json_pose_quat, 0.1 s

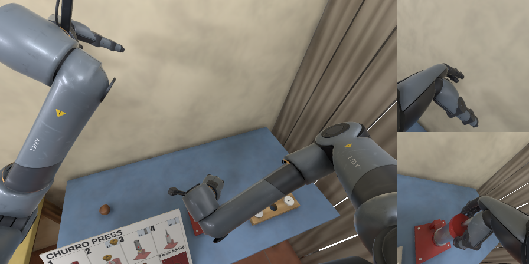R 401 -98 1049, -1 0 -100, 80 -59 0, 53, tips 14 12 123, 27 81 124, 6 81 125, -14 43 56. L 603 139 1533, 73 -45 -51, -59 -79 -15, 96, tips 17 10 123, 29 -102 125, 6 -103 125, -18 -103 121. Base. Camera 128 -16 1697, 67 -11 -74, -17 -99 0
{"right": {"position": [0.401, -0.098, 1.049], "rotation": [0.001, -0.893, -0.451, 0.003], "gripper": 0.053, "thumb": [0.014, 0.012, 0.123], "index": [0.027, 0.081, 0.124], "middle": [0.006, 0.081, 0.125], "ring": [-0.014, 0.043, 0.056]}, "left": {"position": [0.603, 0.139, 1.533], "rotation": [0.094, 0.813, -0.307, 0.486], "gripper": 0.096, "thumb": [0.017, 0.010, 0.123], "index": [0.029, -0.102, 0.125], "middle": [0.006, -0.103, 0.125], "ring": [-0.018, -0.103, 0.121]}, "base": [0.000, 0.000, 0.000]}

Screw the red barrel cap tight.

{"right": {"position": [0.401, -0.096, 1.051], "rotation": [0.003, -0.891, -0.455, 0.002], "gripper": 0.054, "thumb": [0.013, 0.011, 0.123], "index": [0.027, 0.083, 0.124], "middle": [0.006, 0.082, 0.125], "ring": [-0.013, 0.043, 0.056]}, "left": {"position": [0.611, 0.177, 1.505], "rotation": [0.068, 0.808, -0.343, 0.475], "gripper": 0.075, "thumb": [0.017, -0.002, 0.123], "index": [0.028, -0.090, 0.125], "middle": [0.006, -0.091, 0.125], "ring": [-0.017, -0.091, 0.121]}}
